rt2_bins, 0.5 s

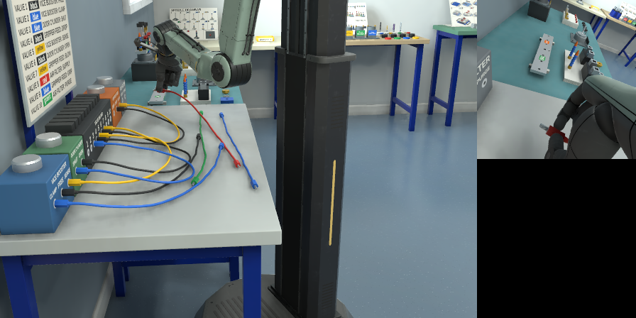R 176 -540 938, 22 -8 -97, -62 -78 -7, 0, tips 22 42 129, 24 68 131, 8 54 77, -13 51 69. Base. Camera 734 1251 1357, -41 -84 -35, -90 44 -1

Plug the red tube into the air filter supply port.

0 166 91 104 128 129 184 255 128 129 127 129 127 127 128 128 128 128 128 127 128 128 128
